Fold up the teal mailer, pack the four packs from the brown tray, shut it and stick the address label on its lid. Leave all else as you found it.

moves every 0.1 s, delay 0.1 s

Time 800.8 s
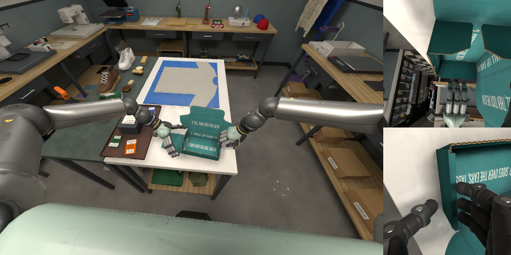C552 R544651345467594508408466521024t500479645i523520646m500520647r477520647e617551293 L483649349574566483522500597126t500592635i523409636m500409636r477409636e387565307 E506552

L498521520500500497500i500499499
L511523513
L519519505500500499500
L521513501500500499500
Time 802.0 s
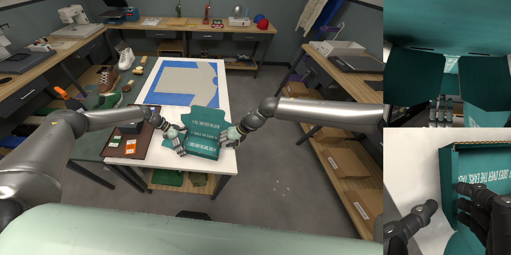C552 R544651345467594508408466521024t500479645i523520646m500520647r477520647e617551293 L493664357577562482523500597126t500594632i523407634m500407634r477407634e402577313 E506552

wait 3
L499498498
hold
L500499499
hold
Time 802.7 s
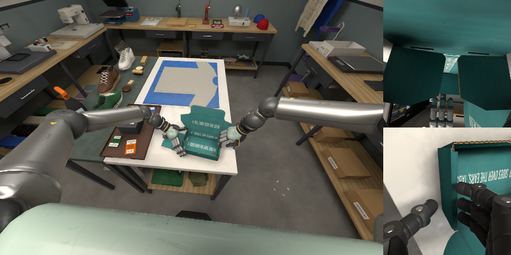C552 R544651345467594508408466521024t500479645i523520646m500520647r477520647e617551293 L493664357577562482523500597126t500595632i523407634m500407634r477407634e402576313 E506552

hold
L500499499t500494504i500504502m500504503r500504503
L500499500t500490507i500507505m500508506r500508506
L500499500500501500500t500487509i500510507m500511508r500510508
Lt500487508i500511508m500512508r500511508
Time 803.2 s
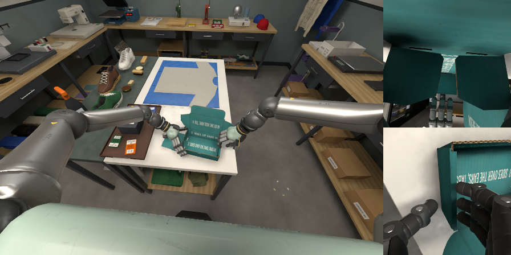C552 R544651345467594508408466521024t500479645i523520646m500520647r477520647e617551293 L493664357577562482523500597126t500590636i523411637m500412638r477412638e402576313 E506552

L501499500t500502498i500511507m500498498r500512507
L500499500501501500500i500511506r500500499
Lt500490505i500502501m500505503r500506503
L500500500500501500500t500476510i500506501m500515507r500512504
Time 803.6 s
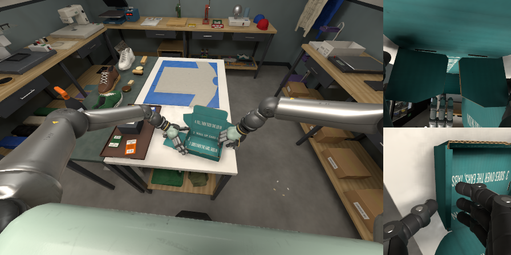C552 R544651345467594508408466521024t500479645i523520646m500520647r477520647e617551294 L493664357576562481524500597126t500587637i523424645m500413638r477419642e403576314 E506552

Lt500466512i500510502m500520509r500518506
L500499500500501500500m500515506r500517506
Lt500473507i500515505m500517506r500521507
L500500499t500479506r500519506
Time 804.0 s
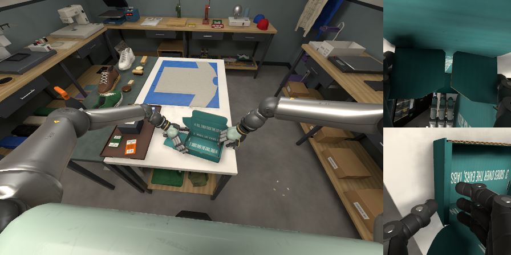C552 R544651345467594508408466521024t500479645i523520646m500520647r477520647e617551294 L493664358576561480525500597126t500571646i523428646m500427646r477426645e404576315 E506552

Lt500483505i500511505m500512505r500514505
Lt500487504i500507503m500508503r500509503
L500499499t500492503i500503501m500504502r500506502
Li500503501m500505502r500507503
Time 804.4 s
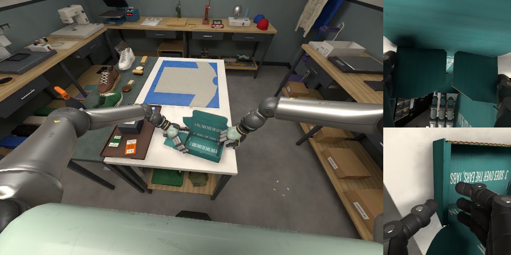C552 R544651345467594508408466521024t500479645i523520646m500520647r477520647e617551294 L493664358576561480526500597126t500574645i523430647m500428647r477428646e404576315 E506552

hold
hold
hold
R502499494500504501500 L500500499t500494502i500503501m500504501r500505501
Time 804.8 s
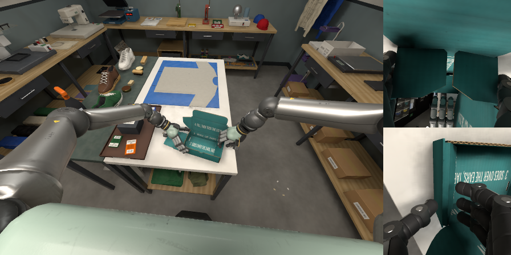C552 R544651345467594508408466521024t500479645i523520646m500520647r477520647e617551293 L493663358576561480525500597126t500575645i523429647m500428647r477427647e404576315 E506552

R504500489500508501500 Lt500499500i500501500m500501500r500501500
R504500488500508500500 Lt500501500i500499500m500499500r500499500
R503499490500507500500 L500500499
R502499494 L500500499i500498500m500499500r500499500
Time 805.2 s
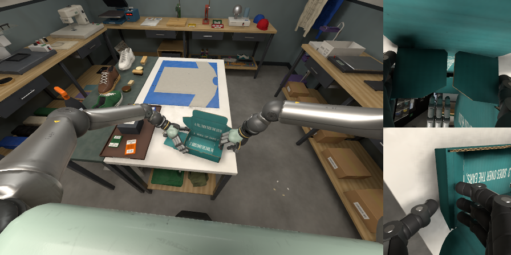C552 R545651341467594511411466530024t500479645i523520646m500520647r477520647e620551291 L493664358576562480525500597126t500577644i523429647m500426646r477426646e404576315 E506552

Lt500501500m500499500r500499500
Lt500500499
Lt500499500m500499500
Lt500499500
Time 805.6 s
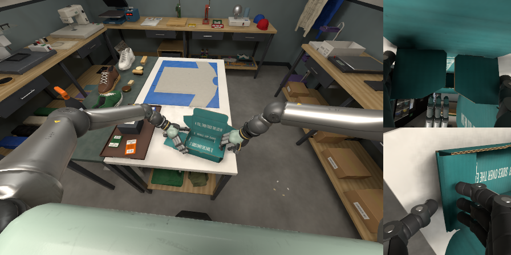C552 R546651340467594511412465532024t500479645i523520646m500520647r477520647e622552289 L493664358576561480525500597126t500579643i523427647m500424646r477423645e404576315 E506552

Lt500498501m500501500r500502501
Rt500498500i500502500m500502500r500502499
R503495498501499502500t500495500i500506501m500505500r500505500
R506493496502499504500t500492500i500509500m500509500r500509500 Lt500497502m500502501r500503501
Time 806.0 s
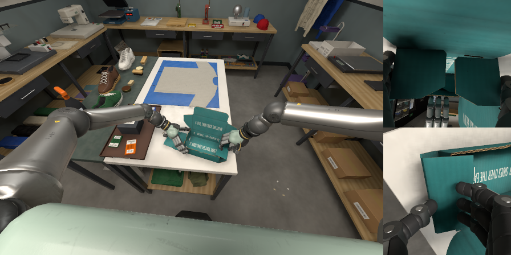C552 R546651340467594511412465532025t500477645i523520646m500521647r477521646e621552289 L493664358576561480525500597126t500579643i523427647m500424646r477423645e404576315 E506552

R509497495503499507500t500492500i500508500m500508500r500508500 Lt500496502
R509505495503499509500 Lr500504501
R505510497503500510500
R502512499503500509500 Lt500495503
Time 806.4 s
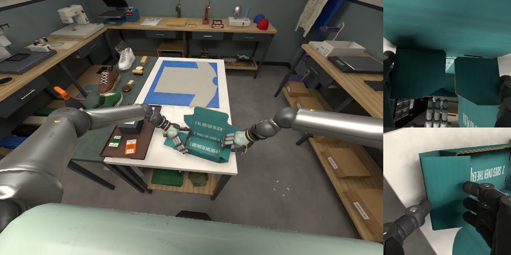C552 R549651339457589515416455529041t500470645i523529646m500529647r477529647e627553282 L493664358576561480525500597126t500579643i523427647m500424646r477424645e404576315 E506552

R498510500502500506500 Lr500503502
R493507501501500503500 Lt500495502
R489503502
R487501503500500499500 Lt500494502m500503501
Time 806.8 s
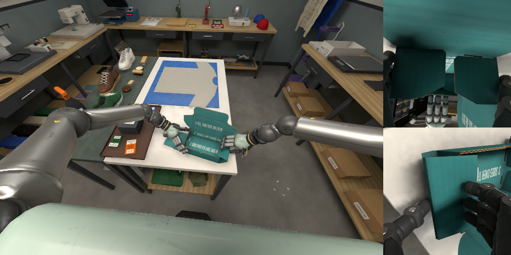C552 R547655340450585517420447528043t500469645i523529646m500530647r477530646e629558279 L493664358576561480525500597126t500578644i523427647m500424646r477423645e404576315 E506552

R485499504499500496500
R485499504498500495500e484496521
R486499504498500495500e484494520
R489499503499500494500 Lr500505502
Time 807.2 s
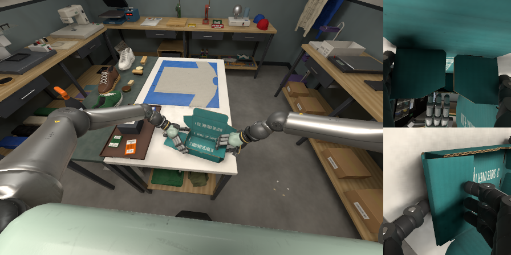C552 R542655341454587515417451528043t500468645i523529646m500530647r477530646e624557285 L493664358576561480525500597126t500577644i523427647m500425646r477423646e404576315 E506552

R493499501t500501500
hold
Lt500497502
Lt500497501m500501501
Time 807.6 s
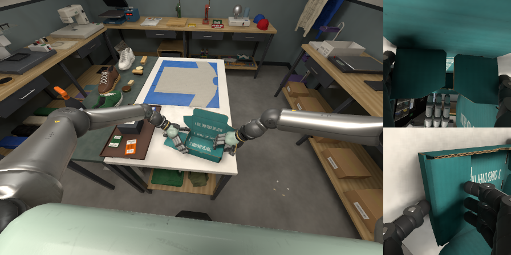C552 R540655342459590514415456529043t500468645i523529646m500530647r477530646e621556289 L493664358576561480525500597126t500576644i523427647m500425646r477424646e404576315 E506552

hold
R499500500500500499500i500498500m500498500r500498500
R497502500498500496500i500495500m500495500r500495500
R496503500497500493500
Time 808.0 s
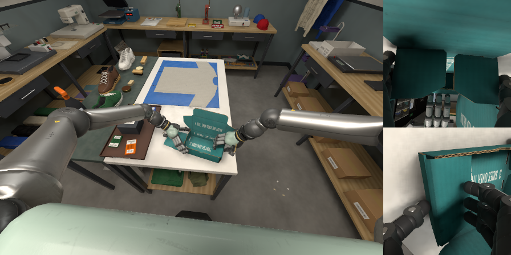C552 R539656342459590514415457529043t500468645i523529646m500529647r477529646e621556290 L493664358576561480525500597126t500577644i523427647m500425646r477424646e404576315 E506552

R497504500497500492500i500495500m500495500r500495500
R499504499497500491500i500495500m500495500r500495500 Lt500498502
R500504499498500492500i500495500m500495500r500495500
R501504499498500493500i500495500m500495500r500495500
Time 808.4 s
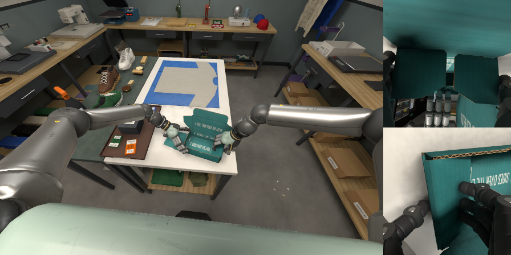C552 R539658343471595510410469531037t500468645i523523647m500523647r477523647e614555296 L493664358576561480526500597126t500578644i523427647m500425646r477425646e404576315 E506552

R502503498498500494500i500495500m500495500r500495500 Lt500496501m500502500
R502502498499500495500i500501500m500495500r500495500
R503502498m500499500r500495500
R504502498t500505499i500497499m500498499r500498499 Lt500496501
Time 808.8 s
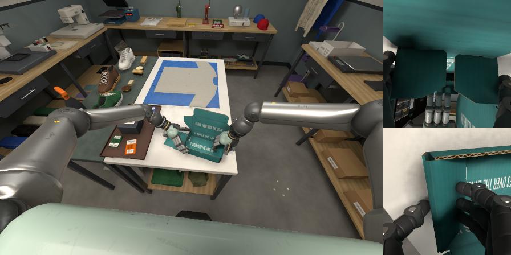C552 R539659342478597508408477531032t500469645i523520647m500519647r477519647e610554300 L493664358576561480525500597126t500577644i523427647m500426646r477425646e404576315 E506552

R504502498t500506499m500497499r500498499
R504501498t500506499i500495500r500497499 Lr500504501
R504501497i500496499m500496499 Lm500499500
R503501497t500503499i500496499r500496499
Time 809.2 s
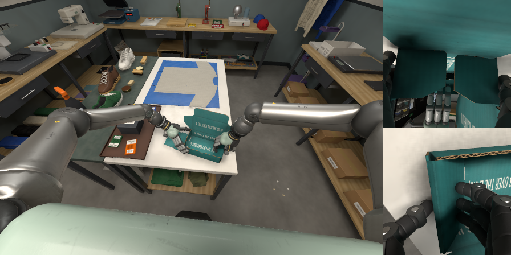C552 R540660342478597508408477531028t500473644i523519647m500519647r477519647e610555299 L493664358576561480525500597126t500577644i523427647m500426646r477425646e404576315 E506552

R502502498i500496499m500496499
R502502498 Lt500498501
Lr500502501
Rt500501500
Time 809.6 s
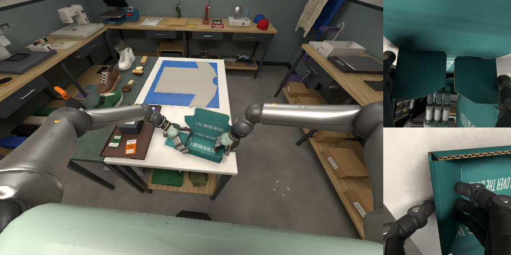C552 R541660342478597508408477532025t500475644i523518646m500518647r477518647e610555299 L493664358576561480525500597126t500577644i523427647m500425646r477426646e404576315 E506552

Rt500502500i500496499m500496499r500496499
Lr500502501
Rt500503500i500495499m500495499
Rt500504500r500496499 Lr500502501
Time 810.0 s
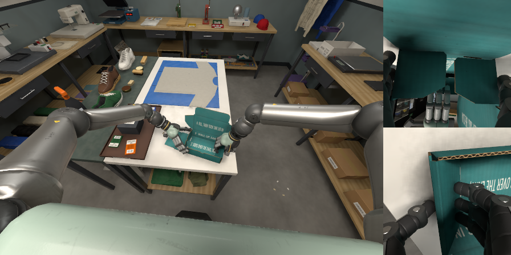C552 R541660342478597508408477532023t500476644i523517646m500517646r477517646e610555299 L493664358576561480525500597126t500577644i523427647m500425646r477425646e404576315 E506552

R501500499t500505499i500495499m500495499r500496499 Lr500502501
Rt500506499i500494499m500495499r500495499
Rt500506499m500494499r500495499 Lt500498502r500502501
R500500499t500507498i500494498m500494498r500495498
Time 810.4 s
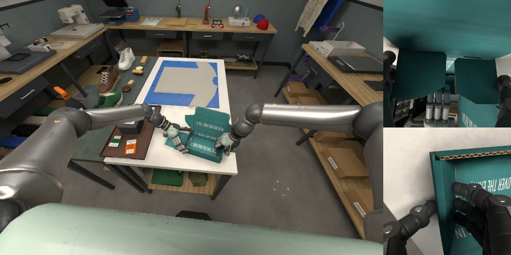C552 R541661342479597508408477532017t500479644i523514646m500514646r477513646e610555299 L493664358576561480525500597126t500577644i523427647m500425646r477425646e404576315 E506552

Rt500508498i500494498m500494498r500495499
Rt500508497i500494498r500495499
Rt500508498m500495499
Rt500509497i500494499m500495499r500496499 Lt500496501
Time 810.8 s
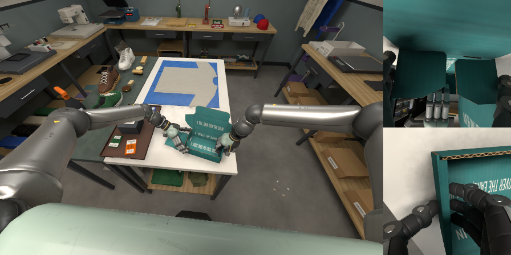C552 R541661342479597508408477532010t500482643i523510645m500510645r477509645e610555299 L493664358576562480525500597126t500578644i523427647m500425646r477425646e404576315 E506552

Rt500509497m500495499r500496499
Rt500510497i500494499m500495499r500495499
R499499499t500511497i500494498m500495499 Lt500496501
Rt500511496m500494498r500495498
Rt500512496i500493498 Lt500495502
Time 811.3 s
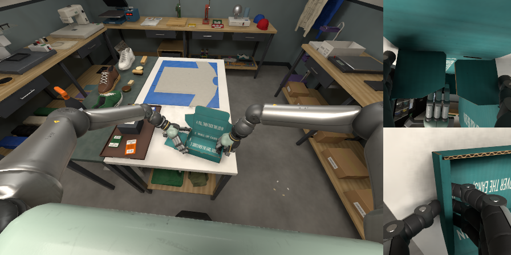C552 R542661341479597508408477532005t500484643i523507646m500507646r477507645e610555299 L493664358576561480525500597126t500578644i523427647m500425646r477424645e404576314 E506552

Ri500493497r500494498 Lr500503502
hold
Ri500493497m500493498
Lr500505502
Li500501500m500502501
L502499498t500494503m500501500
L502499497t500489504i500503501m500503501r500507502
L502499496t500484506i500505502m500505502r500509504
Lt500481506i500507502m500507502r500510503
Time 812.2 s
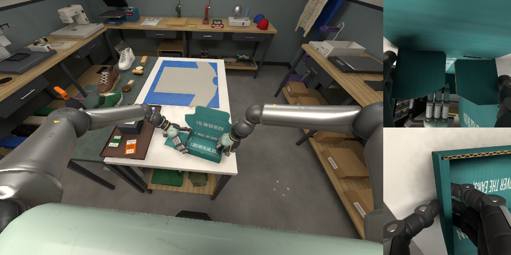C552 R542661341479597508408477532004t500484643i523506646m500506646r477506645e611555299 L493664358576562480525500597126t500577644i523428647m500427646r477424646e404576314 E506552

Lt500481506m500506502r500509504
R499499500 Lt500485505r500508503
Lt500488503r500506502
Lt500490503i500503501m500503501r500506502
R499500500500500500500 Lt500491503m500502501r500505502
R500501499 Lt500492503i500502501m500501501r500504502
R501502499499500499500 Lt500493502r500503501
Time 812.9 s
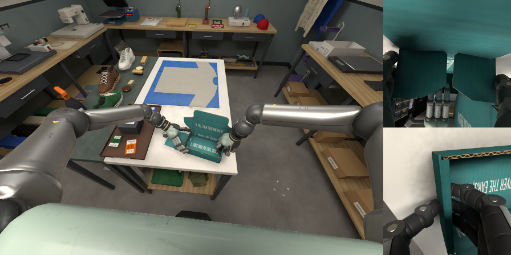C552 R542661341479597507408478532004t500484643i523506646m500506646r477506645e610555299 L493664358576561481525500597126t500574645i523430648m500429647r477427647e403576314 E506552

R500503499499500497500 Li500502500
R500503499498500495500
R500504499498500494500t500513495m500494497r500496499
R500505499498500493500 Lt500494502r500503501
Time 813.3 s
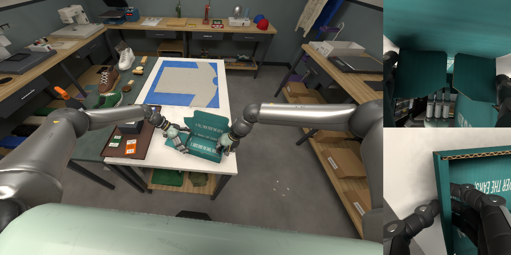C552 R542661342483598506407482532004t500484643i523506646m500506646r477506645e608555301 L493664358576561480525500597126t500574645i523430648m500428647r477427646e404576315 E506552

R500504499498500494500 Lt500495502i500501501m500501500r500502501
R500504499498500495500 Lt500496502
Lm500499500r500501501
Lr500502501
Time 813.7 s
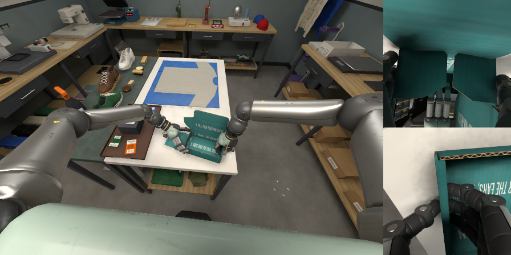C552 R542662342491600503406491532004t500484643i523506645m500506646r477506646e603554305 L493664358576561480525500597126t500574645i523430648m500428647r477426646e404576315 E506552

Lt500494502m500501500r500503501
Lt500492503i500502501r500505502
Rt500510496i500495498m500495498r500497499 Lt500494502r500503501
R501502499t500508497i500496498m500497499r500498499 Lt500499500i500501500m500499500r500500501
R501500499t500506498i500497499m500498499r500499500 Lt500501500i500499500m500498500r500499500
Rt500505499 L502499498t500501500r500499499
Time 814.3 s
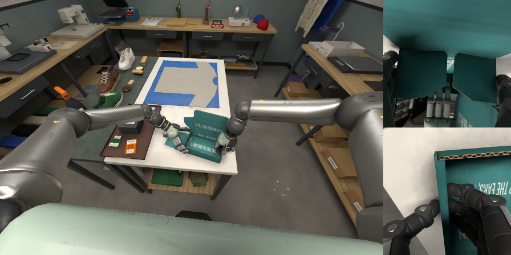C552 R542661342492600503406491533004t500484643i523507645m500506646r477506646e602554305 L493664358576561480525500597126t500575645i523430648m500427647r477425646e404576315 E506552

R501500499t500504499r500499500 Lt500501500i500498499m500498499r500500499
Ri500498500m500498500 Lr500500499
Rm500499500r500499500
hold
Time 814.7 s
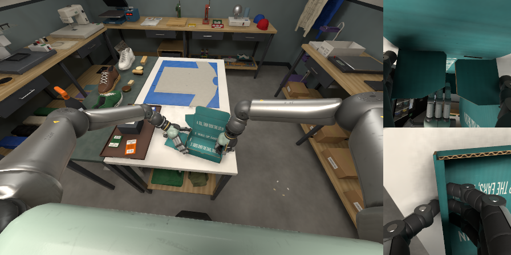C552 R542661341492600503406491532005t500484644i523507646m500507646r477507646e602554305 L494664357576561480525500597126t500579643i523428647m500425646r477424645e404576314 E506552

Rt500504499i500498499 Lt500496502
hold
L500499497
Rr500500499 Lt500495502r500500501
L500499497
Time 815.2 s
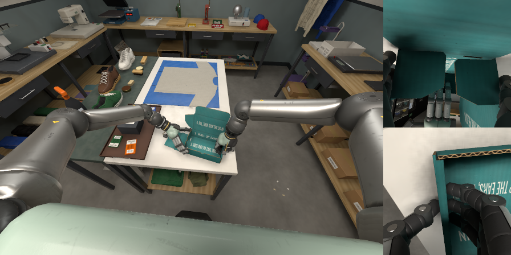C552 R542661341492600503406491532006t500483644i523507646m500507646r477507647e602554305 L493664357576561480525500597126t500579643i523428647m500425646r477423645e403576314 E506552

L501499497t500495502
Rt500503499r500499500
Lt500495502r500503501
hold
L501500498
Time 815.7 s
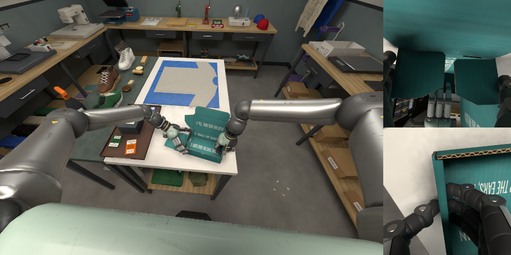C552 R542661341492600503406491532006t500483644i523507646m500507646r477508646e602554305 L493664357576561480525500597126t500578644i523428647m500425646r477422645e403576314 E506552

Rt500504499r500498500 Lt500495502r500503501
Rt500509496i500495498m500496498r500495498 Lt500495503
R501502499t500518492i500491496m500491496r500490496
R501503499499500499500t500526487i500487494m500487494r500487494
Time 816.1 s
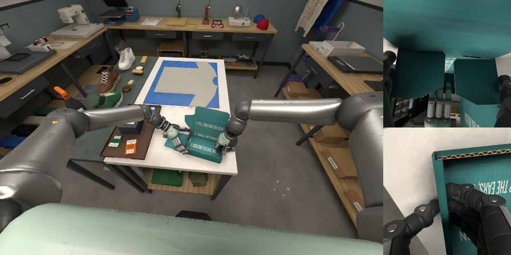C552 R542661341492600503406491532005t500484644i523506646m500507646r477507646e602554305 L493664357576561480525500597126t500578644i523428647m500425646r477423645e403576314 E506552

R500504499499500496500i500487494r500487494 Lr500502501
R499505499498500494500e481498510
R499506500497500492500 Lt500494502
R499507500497500491500
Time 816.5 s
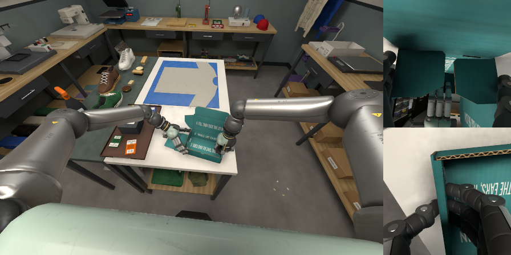C552 R542662342496600501406496533003t500485643i523506645m500506645r477506646e598553307 L493664357576561481524500597126t500578644i523428647m500425646r477424645e403576314 E506552

R500508499497500491500t500524487 Lt500494502
R500509499497500492500m500487494r500487493
R500509499497500492500
R501509499498500493500
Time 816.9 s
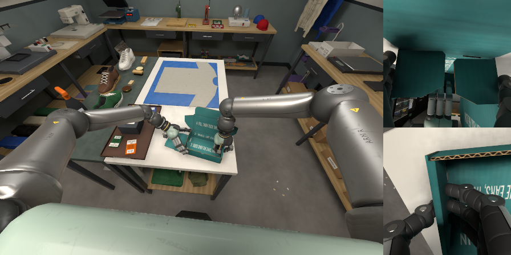C552 R542662342510599496406511533003t500484644i523504644m500505645r477505645e589553312 L493664357577561481525500597126t500577644i523428647m500425646r477424645e404576315 E506552

Lt500494503
hold
Lt500493503
hold
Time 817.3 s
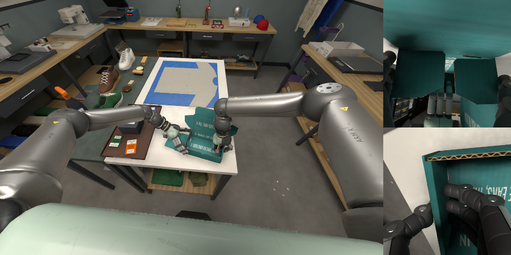C552 R542663342515599495407515532003t500483644i523504644m500504644r477505644e584553313 L494664357577561480525500597126t500578644i523428647m500425646r477424645e404576315 E506552

Rt500522490i500491497m500491497r500490497
R502509499t500517493i500494498m500494498r500494498
Rt500511496i500497499m500496499r500496499
Rt500508497i500499500m500498500r500498499
Rt500507498m500499500r500499500
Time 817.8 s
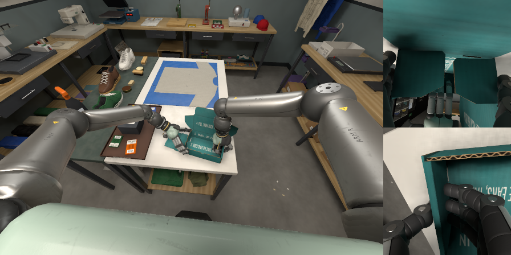C552 R541663342515599495407515532004t500482644i523504644m500504644r477505645e584553313 L494664357577561481525500597126t500577645i523428647m500425646r477424645e404576315 E506552

Rt500506499i500500501m500499501r500499501
R502504498t500504499m500499500r500500501 Lt500494502r500503502
Rt500504499m500499500r500499500
Rt500503500i500499500
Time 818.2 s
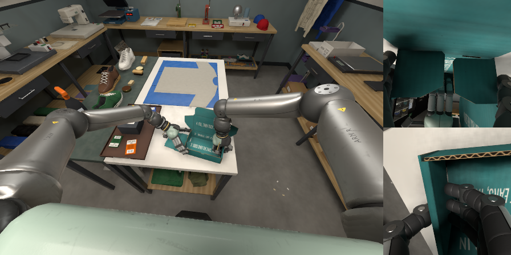C552 R542664342515599495407516532006t500482644i523506646m500506646r477506646e583554313 L493664357577561481525500597126t500576645i523427647m500425646r477423645e403576314 E506552

Rm500499500 Lt500495502
Rt500502500r500499500
Rt500502499i500499500 Lt500496502
Rt500501500i500500499m500499500r500500501 Lr500505502
Rt500500499i500501500m500501500r500501500
Rt500499500
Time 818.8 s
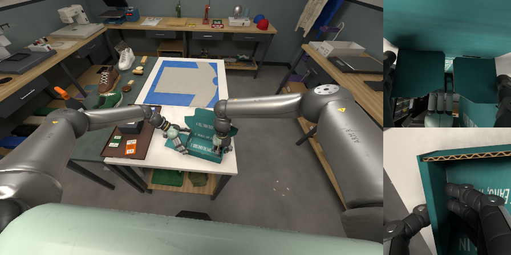C552 R542665342515599495407515532007t500481645i523506646m500506646r477507647e583554313 L493664356576561480525500597126t500576645i523428647m500425646r477423645e403576314 E506552

Ri500502500r500501499 Lt500496501r500504501
Ri500501500m500501500 Lr500504501
Ri500501500r500501500
hold
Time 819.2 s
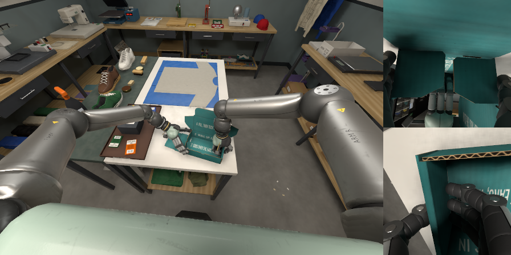C552 R542665342515599495407515532010t500480645i523507646m500508646r477508646e583554313 L494664356576561480525500597126t500576644i523428647m500425646r477424645e403576314 E506552

hold
Rt500500499m500500499 Lt500497502
hold
Lr500502501
hold
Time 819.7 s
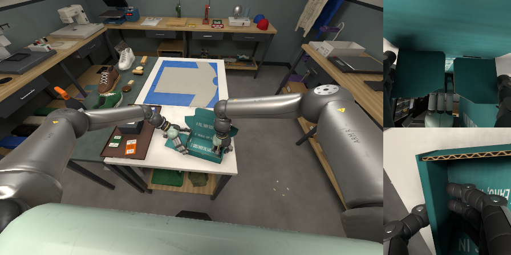C552 R542665342515599495407515532011t500480644i523508646m500508646r477508646e583554313 L494664356576561480525500597126t500577644i523428647m500425646r477425645e403576314 E506552

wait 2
R501499499i500499500m500499500
Lr500502501
Rr500499500 Lt500497501
Rm500499500
hold
Rt500499500i500501500m500501500r500501499
R501499499t500497501i500502500m500502500r500502499
hold
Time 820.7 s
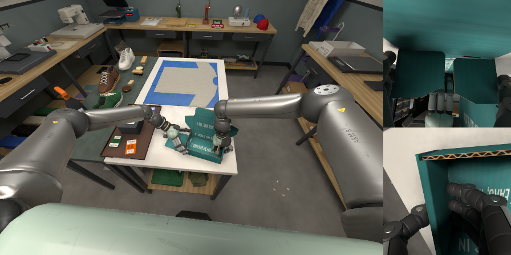C552 R542665342515599495407515532012t500479644i523508646m500509646r477509646e583554313 L494664356576561480525500597126t500577644i523428647m500425646r477424645e403576314 E506552

Rt500499500i500502500m500502500r500502500
R501498498t500501500
Rt500502500
Rt500503500r500499500
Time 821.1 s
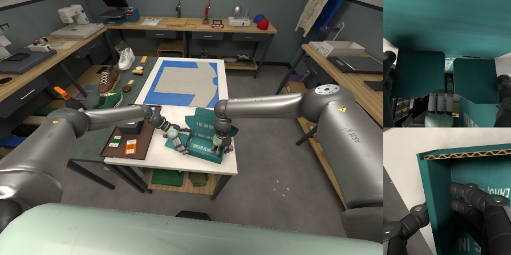C552 R542665341515599495407515532015t500478645i523511646m500511646r477511646e583554313 L494664356576561480525500597126t500577644i523428647m500425646r477424645e403576314 E506552

Rt500503500i500499499
Rt500503500m500499500
Lr500501501
R501498499501500504500t500502500m500498499 Lm500501500
R501497499503500508500r500498500 L500499498t500493503i500503501m500503501r500504501
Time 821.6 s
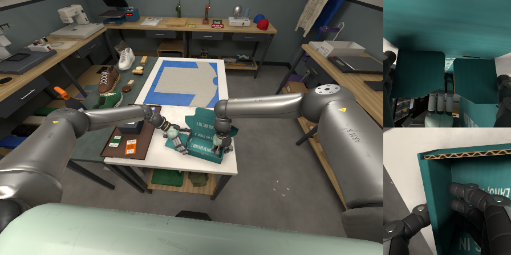C552 R542665341514599495407515532013t500481645i523511646m500511646r477511646e584554313 L494664356576561480525500597126t500577644i523428647m500425646r477423645e403576314 E506552

R502496499504500511500t500503499i500498499 Lt500488504i500506502m500506502r500507503
R503496498504500511500i500499500
R503496498504500511500 Lt500489504m500505502
R502496498504500511500 Lt500492503i500504501r500505502
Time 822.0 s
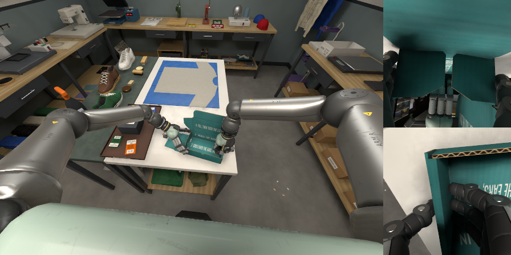C552 R542663342501600500406501533012t500481645i523511645m500511646r477511646e595554308 L493664356576561480525500597126t500573646i523430648m500427647r477425646e403576314 E506552

R501497499502500508500t500503499 Lt500495501i500503500m500502501r500504501
Rm500498500 Lt500496501i500501500r500503501
Lt500497501r500502501
Rr500498499 Lt500498501i500499500m500501501r500501501
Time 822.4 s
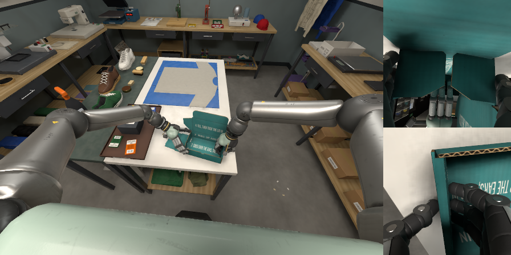C552 R542663342490599503406490532011t500482645i523511646m500510646r477511646e603555304 L493664356576561480525500597126t500573645i523431648m500428647r477425646e403576314 E506552

Lt500499501m500500501
Rt500503499
Rt500504499 Lt500498501m500501500
R499499498 Lt500496501i500501500m500502500
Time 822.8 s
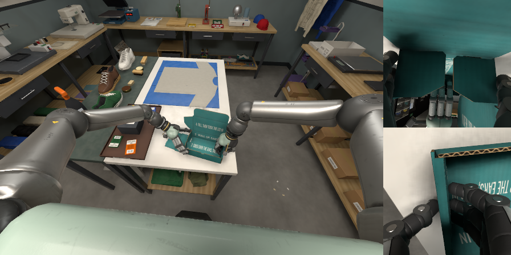C552 R542663342490599503406490532011t500482645i523511646m500510646r477510646e603555304 L493664356576561480525500597126t500576645i523430647m500426647r477424646e403576314 E506552

Lt500494502r500504501
Rr500499499
Lt500495502r500503501
hold
Rt500501500i500499500m500501500r500501500
Rt500500501i500497501r500502501 Lt500496502
